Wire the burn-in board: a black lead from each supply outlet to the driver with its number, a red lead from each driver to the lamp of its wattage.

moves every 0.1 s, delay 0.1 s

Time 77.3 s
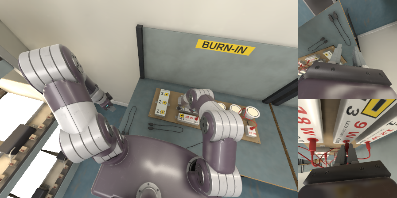C557 R595704360569570518475500597012e553603315 L441657336516598513436501576036e448542296

hold
hold
R500505499
R500508498
R500510498
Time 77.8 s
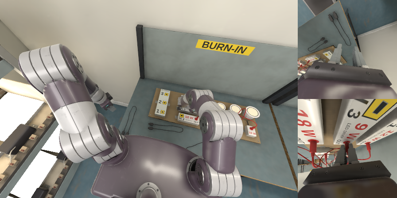C557 R595705360569570518475501597012e553605315 L441657336516598513436501576036e448542296

R500510498
hold
hold
hold
R500507498
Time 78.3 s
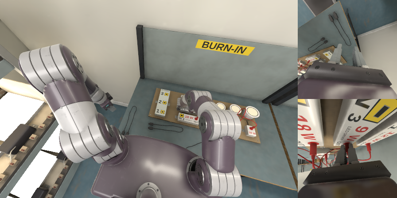C557 R595706360570569518475500597012e553606316 L441657336516598513436500576036e448542297

R501504499
R501501499
R501498500
hold
hold
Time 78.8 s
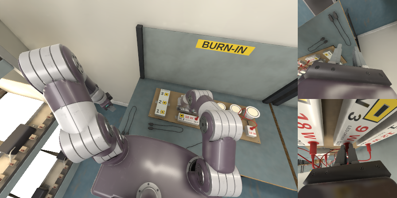C557 R595705359568571517474501597012e553604315 L441657335516598513436501576036e448541295

hold
R500498500501500500516
hold
hold
R501499498
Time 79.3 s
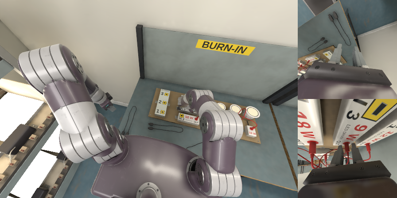C557 R595705360568571518475500597028e553604315 L441657335516598513436501576036e448541295

hold
R500499499
R495493498
R487481495500500501500
R474475490498502506500
